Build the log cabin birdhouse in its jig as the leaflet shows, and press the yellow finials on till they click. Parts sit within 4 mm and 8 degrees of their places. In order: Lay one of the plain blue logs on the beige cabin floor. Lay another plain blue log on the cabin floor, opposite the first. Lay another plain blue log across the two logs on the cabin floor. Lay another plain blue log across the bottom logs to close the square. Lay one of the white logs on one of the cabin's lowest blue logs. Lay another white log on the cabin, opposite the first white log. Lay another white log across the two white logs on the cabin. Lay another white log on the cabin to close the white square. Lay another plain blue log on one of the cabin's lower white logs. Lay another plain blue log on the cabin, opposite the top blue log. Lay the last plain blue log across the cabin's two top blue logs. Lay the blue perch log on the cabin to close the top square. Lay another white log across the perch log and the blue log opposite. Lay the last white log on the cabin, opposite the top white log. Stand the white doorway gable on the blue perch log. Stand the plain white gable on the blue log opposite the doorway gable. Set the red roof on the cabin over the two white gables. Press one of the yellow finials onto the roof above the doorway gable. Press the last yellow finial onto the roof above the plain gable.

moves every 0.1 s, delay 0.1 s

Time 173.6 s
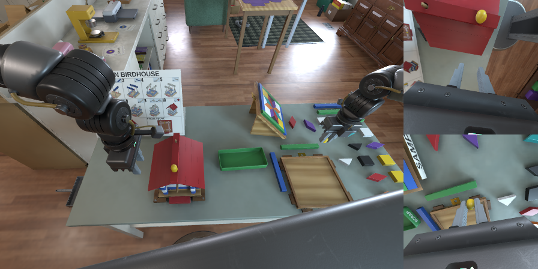C554 R626653358501600501600499500018e643555307 L451621311500600500500500400032e399525310 E488554

R443485491e490492515 L447506498
R442485492e486492519 L445506498
R442485492 L445507498
R442485492 L445507498
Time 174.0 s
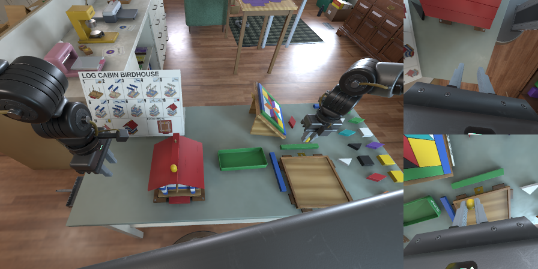C554 R603648355500600501600500500018e639553313 L430623310500600500500500400032e378528299 E488554

R443485492 L447506499e462507462
R444486492 L456505499e472503468
R443486492e467487532 L465504499e480504475
R444486492e464481532 L481502499
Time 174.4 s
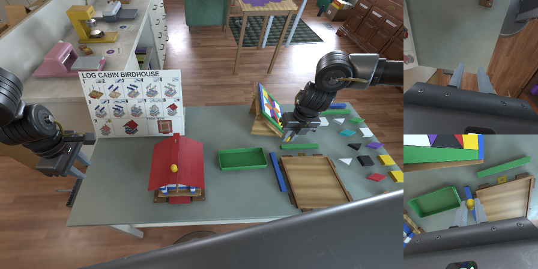C554 R583642352500600501600500500018e630551323 L412625310501600500500500400032e363531284 E488554

R444485492e460484531 L492501500
R444485492e455486530
R444486492e452480528
R444485493e449477525
